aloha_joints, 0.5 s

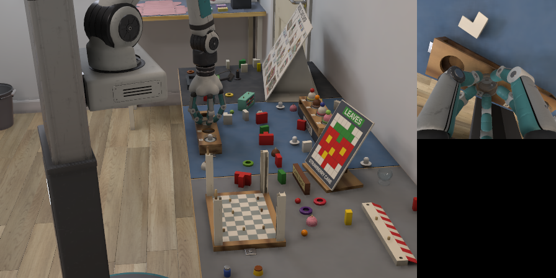R joints -29 33 136 1 11 157, 359 166 49, 0 0 -100, -64 -77 0, 34, tips 0 -24 147, 23 -8 147, 15 21 147, -15 21 147, -24 -8 146. Torso joints 751. Base. Camera -185 -1430 756, 29 86 -42, 94 -34 -3
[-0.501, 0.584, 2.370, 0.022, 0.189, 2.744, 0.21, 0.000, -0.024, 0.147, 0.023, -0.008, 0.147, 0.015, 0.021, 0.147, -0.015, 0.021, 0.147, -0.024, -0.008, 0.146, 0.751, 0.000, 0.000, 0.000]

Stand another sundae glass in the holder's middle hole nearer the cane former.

[-0.499, 0.582, 2.371, 0.023, 0.190, 2.741, 0.22, 0.000, -0.025, 0.147, 0.024, -0.008, 0.147, 0.015, 0.022, 0.147, -0.015, 0.022, 0.147, -0.025, -0.008, 0.146, 0.751, 0.000, 0.000, 0.000]
